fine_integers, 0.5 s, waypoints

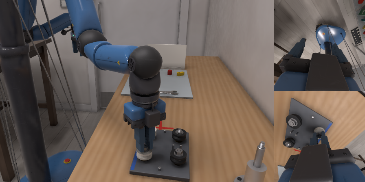R 49 -722 59, 0 0 -100, -99 12 0, 16. L 276 250 87, 0 0 -100, 0 -100 0, 94. Base. Camera -268 -1132 427, 54 75 -38, 81 -58 0
4861,-72219,5903,-20866,23476,-49,1606,27633,25002,8701,-31416,-1,3,9400,0,0,0

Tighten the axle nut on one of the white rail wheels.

4862,-72229,5868,-4468,31099,-31,6,27636,24987,8704,-31416,-1,3,9400,-15,-13,-1
